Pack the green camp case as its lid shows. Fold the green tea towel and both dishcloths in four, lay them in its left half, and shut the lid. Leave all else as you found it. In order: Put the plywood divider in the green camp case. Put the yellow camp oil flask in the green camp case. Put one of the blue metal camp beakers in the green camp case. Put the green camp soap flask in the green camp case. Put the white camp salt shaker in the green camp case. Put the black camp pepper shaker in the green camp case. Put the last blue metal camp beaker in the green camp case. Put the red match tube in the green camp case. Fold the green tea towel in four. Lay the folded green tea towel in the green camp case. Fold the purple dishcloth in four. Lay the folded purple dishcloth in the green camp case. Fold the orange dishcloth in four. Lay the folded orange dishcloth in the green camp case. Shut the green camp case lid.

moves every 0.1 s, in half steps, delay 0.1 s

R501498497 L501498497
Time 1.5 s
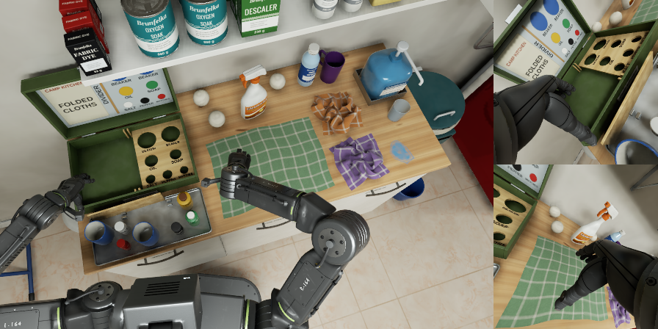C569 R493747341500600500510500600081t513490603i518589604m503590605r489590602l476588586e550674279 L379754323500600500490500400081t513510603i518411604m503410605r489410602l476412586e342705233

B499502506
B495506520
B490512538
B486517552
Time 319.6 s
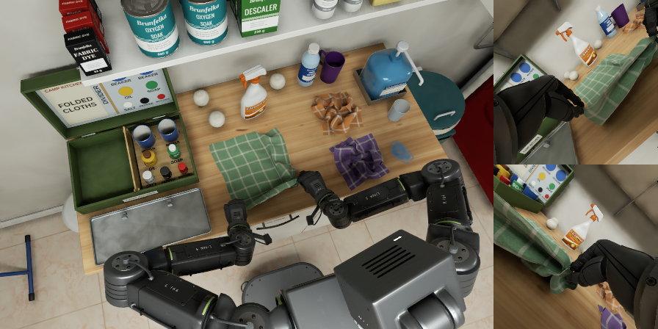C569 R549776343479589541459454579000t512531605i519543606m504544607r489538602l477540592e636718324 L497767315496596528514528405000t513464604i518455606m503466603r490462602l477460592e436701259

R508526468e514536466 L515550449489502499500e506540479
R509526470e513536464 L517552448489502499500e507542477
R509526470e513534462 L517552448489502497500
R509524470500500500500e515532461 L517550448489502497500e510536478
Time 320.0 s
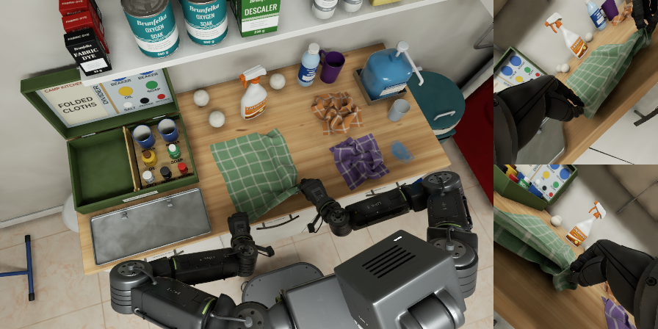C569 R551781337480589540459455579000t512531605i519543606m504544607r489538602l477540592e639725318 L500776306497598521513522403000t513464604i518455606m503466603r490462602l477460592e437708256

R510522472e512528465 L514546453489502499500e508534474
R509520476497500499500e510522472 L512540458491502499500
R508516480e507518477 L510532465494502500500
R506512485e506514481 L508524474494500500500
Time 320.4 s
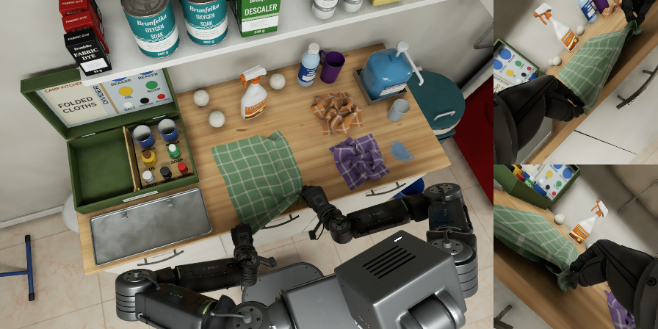C569 R552785333480590539459456580000t512531605i519542606m504544607r489538602l477540592e641730312 L502784298498599516512516402000t513464604i518455606m503466603r490462602l477460592e438714252

L505514484
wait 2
R501500497
hold
Rr500501500 Lt503477488
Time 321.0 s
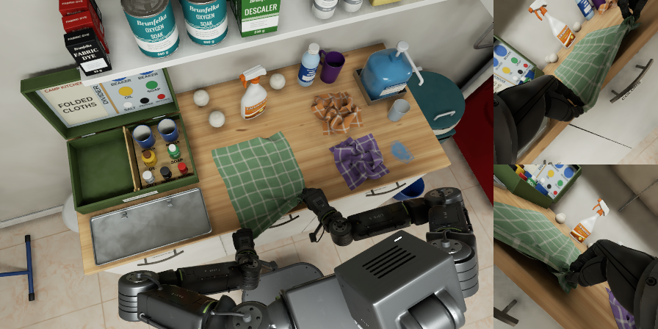C569 R552786331480590539459457580000t512531605i519542606m504544607r489538602l477540592e642732309 L503787296498599513513513402000t513464604i518455606m503466603r490462602l477460592e439716251

Rt502520491i498491496m500496496r499507501l499504500 Lt502487493i498510496m500497500r499494501l498496501
Rt501500498i499510501m499510498r499516501l498518501 Lt500506500i499493500m499482503r499486501l497484501
Rt500485499i500519500m500516499r499522500l499523500 Lt500521501i499483500m499472503r498476500l500475500
Rt501481500i499520500m500518499r501519499l501518500 Lt500524501i500482499m499476502r501482499
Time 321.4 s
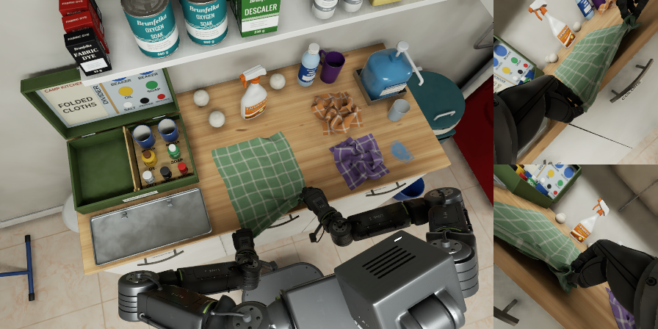C569 R553786331480590539459457580004t512532604i518547606m503550606r488548603l475550593e642732309 L503787296498599513513513402000t513466603i517451606m503456605r489452603l475450593e439716251

Rt500483500i499516498l501509499 Li500486498m501486499r501491499
Rt500493500i499507499m500505499r501506499l502506499 Lt500507500i500494499m501494499r501494499l501496499
Ri500502500 Lt500501500i500499500
hold
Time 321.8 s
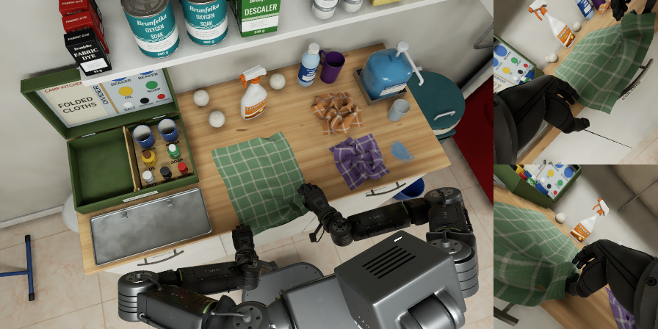C569 R553786331480590539459457580039t513514604i517565605m503565605r489564602l476565592e642732309 L503787296498599513512513402039t513487604i517435605m503436605r489437602l477434592e439716251

Rl500501500
hold
hold
hold
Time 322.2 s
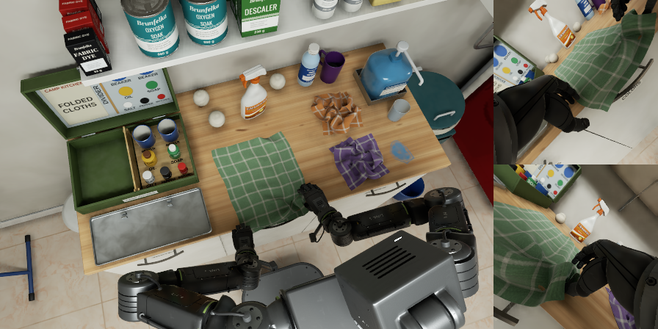C569 R553786331480590539459457580039t513514605i518565606m503564605r489565602l477567592e642732309 L503787296498599513512513402038t513486604i517435606m503435605r489435602l477434592e439716251

hold
hold
hold
R502498499 L502498499
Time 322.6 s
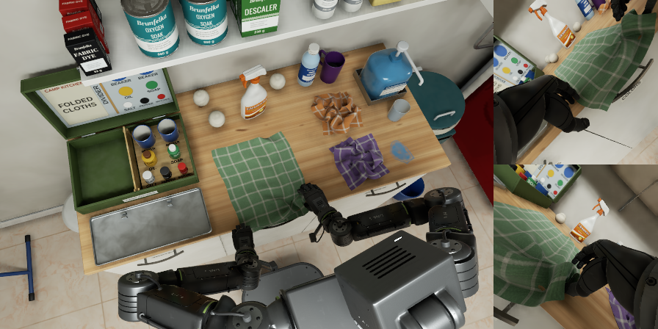C569 R553786331480590539459457580039t513514605i518565606m503564605r489565602l477567592e642732309 L503787296498599513512513402038t513486604i517435606m503435605r489435602l477434592e439716251

R502490499 L502488499
R502480499e508500493 L502480499
R501472497e510500491 L499474498
R501472497e511502488 L501472497
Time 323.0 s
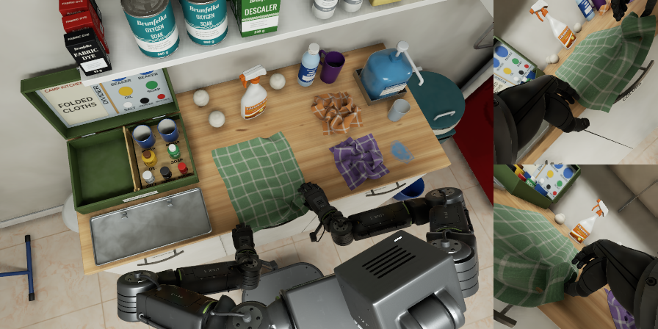C569 R553784332480590539459457580039t513514605i518565606m503564605r489565602l477567592e642732309 L503785296498599513512514402038t513486604i517435606m503435605r489435602l477434592e439716251

R501470497e510500491 L501470497
R499472498e508502491 L501472497
R501480497 L499480498
hold
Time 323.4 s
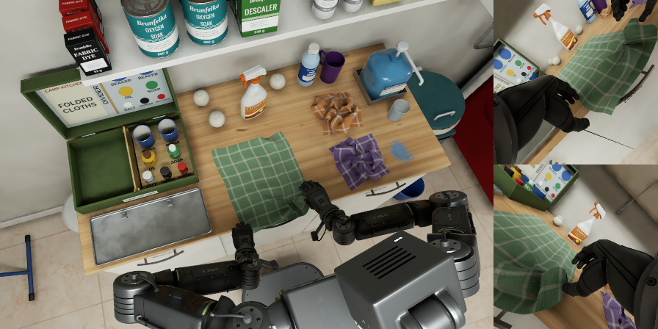C569 R553779331480590539459457580039t513514605i518565606m503564605r489565602l477567592e644732307 L503780296498599513512514402038t513486604i517435606m503435605r489435602l477434592e438714250

hold
hold
hold
hold
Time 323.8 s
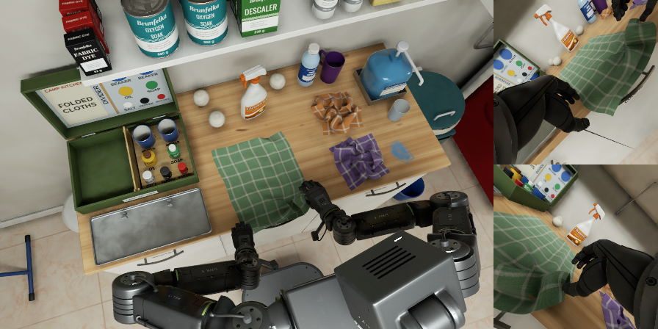C569 R553778331480590539459457580039t513514605i518565606m503564605r489565602l477567592e645732307 L503779296498599513512514402038t513486604i517435606m503435605r489435602l477434592e437713250

L502500499
hold
L502500499
hold
